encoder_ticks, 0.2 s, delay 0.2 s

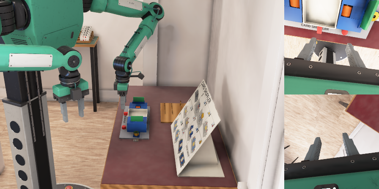R joints 89 68 -105 131 -102 78 -91, 415 -293 331, 1 1 -100, 41 91 1, 50. L joints 66 54 -124 129 40 -62 -62, 298 243 125, 1 0 -100, 43 -90 1, 69. Torso joints 870. Base. Camera 1130 -1153 902, -42 81 -41, 89 46 0
3055,2820,853,3541,892,2930,1012,50,2801,2662,636,3513,2498,1338,1346,69,870,0,0,2048

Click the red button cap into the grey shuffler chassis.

3055,2820,853,3541,892,2930,1012,50,2804,2668,635,3509,2508,1345,1335,69,870,0,0,2048
